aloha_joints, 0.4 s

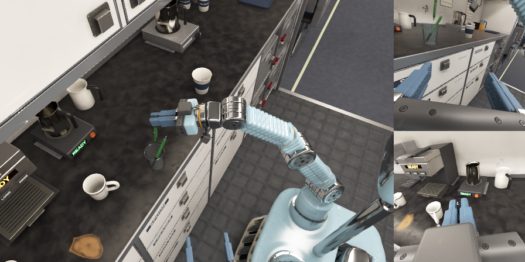R joints -51 42 -14 26 -20 49 10, 621 125 1146, 89 42 -21, 43 -90 1, 8. L joints 26 -23 -12 113 65 88 75, 352 301 963, 60 -80 -7, -80 -60 -4, 94. Torso joints 253. Camera 269 496 1760, 30 -51 -80, -87 -50 -1
[0.456, -0.396, -0.216, 1.964, 1.142, 1.535, 1.317, 1.00, -0.890, 0.730, -0.252, 0.446, -0.357, 0.853, 0.179, 0.08, 0.253]

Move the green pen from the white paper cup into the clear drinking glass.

[0.456, -0.395, -0.216, 1.964, 1.142, 1.535, 1.316, 1.00, -0.897, 0.750, -0.255, 0.429, -0.359, 0.844, 0.200, 0.00, 0.253]
